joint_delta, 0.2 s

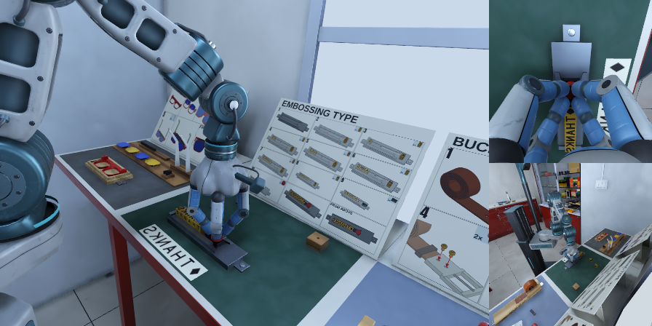R joints 17 46 10 122 0 48 -155, 360 -334 53, 0 0 -100, -2 100 0, 12, tips 0 -15 158, 15 0 157, 0 15 157, -15 0 157. Torso joints 537. Base. Camera -135 -365 401, 93 -3 -38, 0 -100 7

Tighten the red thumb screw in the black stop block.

R505492506505501489457501t500499500i501500501m500501500r499500500 B500500500
